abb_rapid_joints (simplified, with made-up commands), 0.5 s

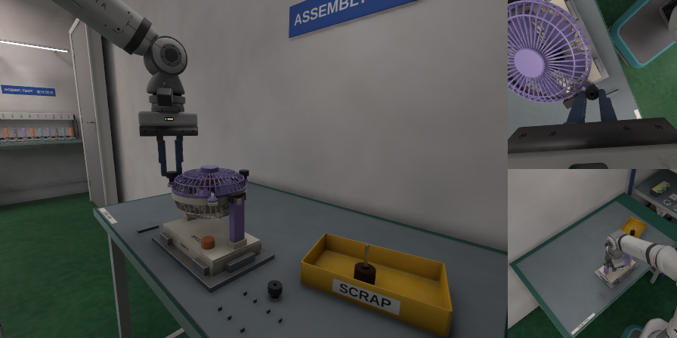R joints 23 7 115 0 59 104, 447 -163 169, 0 0 -100, -80 60 0, 19. Torso joints 372. Base. Camera 98 -593 275, 83 53 -19, 54 -84 1
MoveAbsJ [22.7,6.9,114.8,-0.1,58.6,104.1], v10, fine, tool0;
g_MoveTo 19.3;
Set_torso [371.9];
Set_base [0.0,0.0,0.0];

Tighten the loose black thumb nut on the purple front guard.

MoveAbsJ [22.9,6.2,115.6,-0.3,58.6,40.3], v20, fine, tool0;
g_MoveTo 34.3;
